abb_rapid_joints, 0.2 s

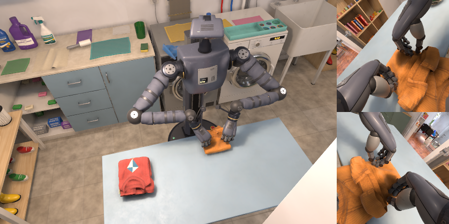R joints 56 54 -84 134 36 -63 58, 387 -101 37, -9 6 -99, 86 50 -4, 7, tips 15 36 125, 21 58 125, 4 58 125, -12 59 122, -28 61 110. L joints 52 37 -79 127 34 -72 55, 397 19 37, -8 -6 -100, -83 56 4, 0, tips 16 -43 122, 21 -56 124, 4 -57 125, -12 -54 122, -28 -56 109. Torso joints 670. Base. Camera 1121 -456 1237, -65 13 -75, 26 96 -6
T_ROB_R: MoveAbsJ [56.3,53.8,-84.2,133.7,35.7,-62.6,57.7], vmax, fine, tool0;
T_ROB_R: g_MoveTo 7.4;
T_ROB_R: Set_thumb [14.7,35.6,124.6];
T_ROB_R: Set_index [21.0,57.9,125.0];
T_ROB_R: Set_middle [4.1,58.1,125.2];
T_ROB_R: Set_ring [-12.3,58.8,121.6];
T_ROB_R: Set_little [-28.0,60.8,109.6];
T_ROB_L: MoveAbsJ [52.3,36.8,-78.8,126.8,34.1,-71.8,54.9], vmax, fine, tool0;
T_ROB_L: g_MoveTo 0.0;
T_ROB_L: Set_thumb [15.8,-42.7,121.9];
T_ROB_L: Set_index [20.8,-56.1,123.7];
T_ROB_L: Set_middle [4.0,-57.0,124.6];
T_ROB_L: Set_ring [-12.3,-54.0,121.8];
T_ROB_L: Set_little [-27.8,-56.2,109.5];
Set_torso [669.8];
Set_base [0.0,0.0,0.0];

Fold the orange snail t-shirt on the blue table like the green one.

T_ROB_R: MoveAbsJ [57.3,53.7,-84.2,133.5,38.8,-62.7,55.7], vmax, fine, tool0;
T_ROB_R: g_MoveTo 8.1;
T_ROB_R: Set_thumb [14.9,34.8,124.2];
T_ROB_R: Set_index [21.0,58.3,125.0];
T_ROB_R: Set_middle [4.2,58.0,125.2];
T_ROB_R: Set_ring [-12.4,58.7,121.6];
T_ROB_L: MoveAbsJ [52.9,37.3,-78.3,126.9,37.3,-71.5,53.7], vmax, fine, tool0;
T_ROB_L: g_MoveTo 4.3;
T_ROB_L: Set_thumb [14.8,-35.7,124.9];
T_ROB_L: Set_index [20.8,-58.1,125.7];
T_ROB_L: Set_middle [4.0,-58.0,125.6];
T_ROB_L: Set_ring [-12.3,-59.0,121.8];
T_ROB_L: Set_little [-27.8,-60.2,109.5];
